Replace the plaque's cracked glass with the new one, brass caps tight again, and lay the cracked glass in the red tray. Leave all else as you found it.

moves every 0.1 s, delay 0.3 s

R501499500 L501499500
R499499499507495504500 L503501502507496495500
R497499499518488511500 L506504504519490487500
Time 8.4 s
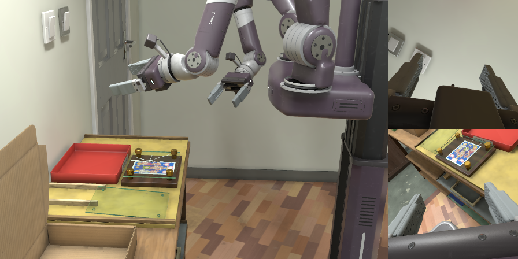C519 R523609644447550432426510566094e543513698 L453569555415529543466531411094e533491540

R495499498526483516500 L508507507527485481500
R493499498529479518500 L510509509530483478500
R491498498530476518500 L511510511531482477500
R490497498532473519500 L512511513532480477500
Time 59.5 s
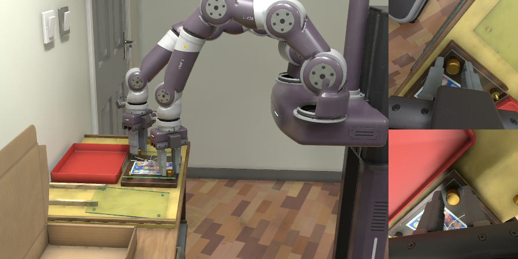C519 R456641613500600500566500576031e511541623 L483640572500600500407500464031e517523561

R501499500500556500500 L501499500500556500500
R501499500501555500500 L501499500500555500500
R501499500501556500500 L501499500500556499500
R501499500500556500500 L501499500500557499500
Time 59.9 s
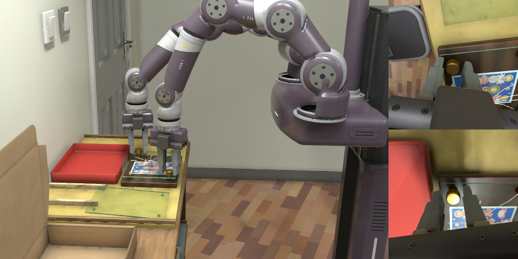C519 R456641613500600500600500503031e511541623 L483640572500600500410500544031e517523561

R501499500500555500500 L501500500501556500500
R501499500501556500500 L501500500501556500500
R501499500501556500500 L501499499500556500500
R501499500500556501500 L501499499500555500500
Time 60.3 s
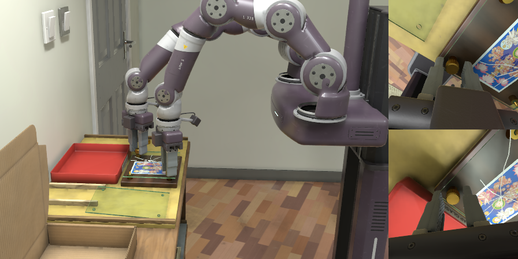C519 R456641613500600500570500428031e511541623 L483640572500600500472500596031e517523561

R501499500500555501500 L501499500500555500500
R501499500500556500500 L501499500500555500500
R501499500500555500500 L501499500500555499500
R501499500500555500500 L501499500500555499500
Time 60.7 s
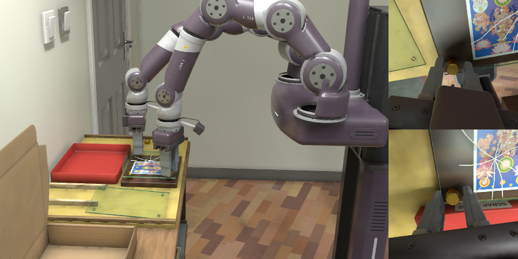C519 R456641613500600500493500400031e511541623 L483641572500600500552500585031e517523561

R501499500501556500500 L501499500501556500500
R502499500501556500500 L501499500501556500500
R502498500500556501500 L501499500500556500500
R501498500500555501500 L501499500500556500500
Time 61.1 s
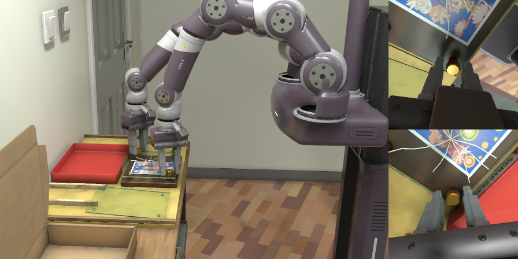C519 R456641613500600500422500437031e511541623 L483640572500600500598500519031e517523561

R501499500500552500500 L501499500501552500500
R501500500500532500500 L501499500501532500500
R501499500500512500500 L501499500500512500500
R501499500
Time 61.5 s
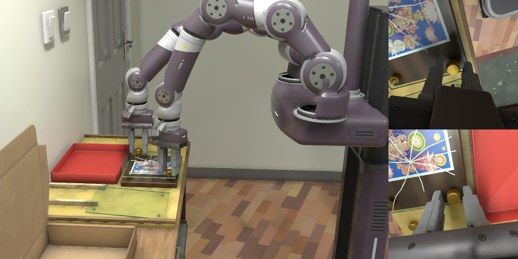C519 R456641613500600500401500515031e511541623 L483640572500600500580500441031e517523561

R501499500500500500468 L501499500500499501469
R501499500
L501500500500500500500
hold
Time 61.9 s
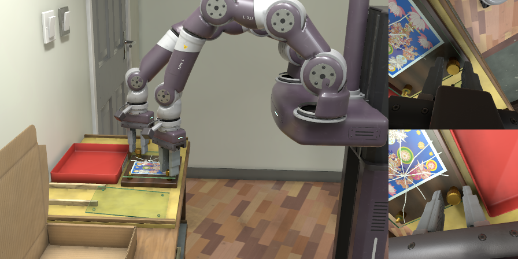C519 R456641613500600500406500534031e511541623 L483640572500600500567500426028e517523561

R501499500500496500500 L501500500500496500500
R501499500500476500500 L501499500500477500500
R501499500500456500500 L501499500500456500500
R501499500500447500500 L501499500499446500500
R501499500500445500500 L501499500499445500500
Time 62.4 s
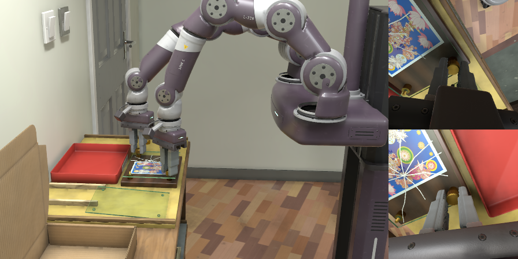C519 R456641613500600500405500532020e511541623 L483640572500600500569500428019e517523561

R501499500499444500500 L501499500499444500500
R500499500499444500500 L501499500500444500500
R500499500499445500500 L501499500500445500500
R500499500500444500500 L501499500500444500500
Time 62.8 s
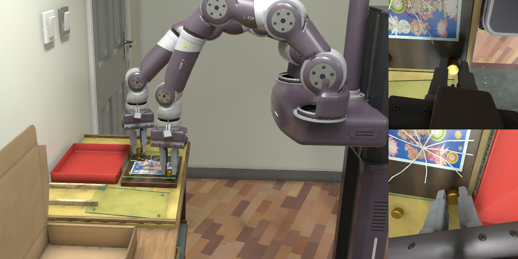C519 R456641613500600500404500471020e511541623 L483640572500600500598500482019e517523561

R500499500500444500500 L501499500499444500500
R501499500499444500500 L501499500499445500500
R501499500499444500500 L501499500499444501500
R501499499499445500500 L501499500499444501500
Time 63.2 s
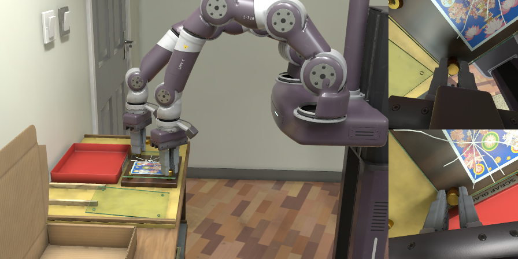C519 R456641613500600500467500406020e511541623 L483640572500600500573499568019e517523561

R501499499499444500500 L501499500499444500500
R501499499499444500500 L501499500499445500500
R501499499499444500500 L501499500499445501500
R501499499499445500500 L501499500499444501500
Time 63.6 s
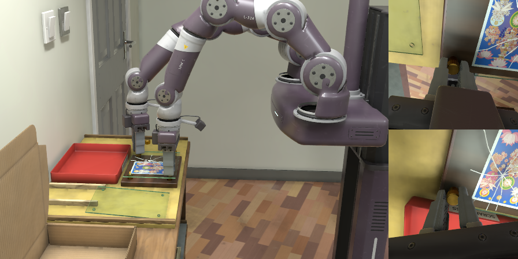C519 R456641614500600500547500412020e511541623 L483640572500600500499500600019e517523561

R501499499499445500500 L500499500500444500500
R501499499499445499500 L500499501500445500500
R502499499499444499500 L500499501500444501500
R502499499499444500500 L500499501499445501500
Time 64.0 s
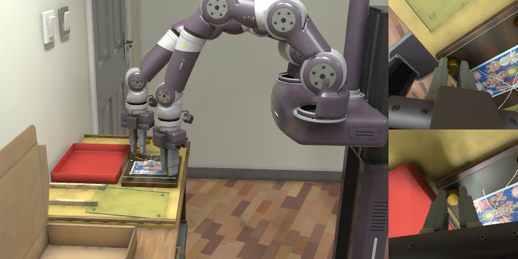C519 R456641614500600500597500476020e511541623 L483640572500600500425500566019e517523561

R502499499499444500500 L500499500499444501500
R502499499500445500500 L500499501500444501500
R502499499500445500500 L500499500500444501500
R502499499499448499500 L500499500500448501500
